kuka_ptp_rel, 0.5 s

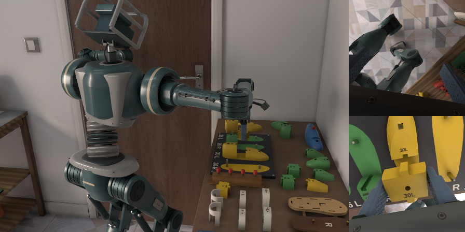R joints 79 106 -84 124 -90 85 -93, 276 -456 117, 0 -1 -100, -93 -37 0, 57. L joints 97 41 -77 142 106 -96 147, 250 120 202, 0 -1 -100, 70 -71 1, 110. Torso joints 342. Base. Camera -978 -927 716, 78 51 -36, 53 -85 -4

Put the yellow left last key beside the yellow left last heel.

R: PTP_REL {A1 1.83, A2 -0.65, A3 -5.90, A4 0.61, A5 -2.94, A6 -3.07, A7 1.33}
R: GRIP(44.1)
L: PTP_REL {A1 -0.25, A2 0.06, A3 -0.25, A4 0.14, A5 -0.43, A6 0.14, A7 0.01}
SET_torso({t1 2.0})
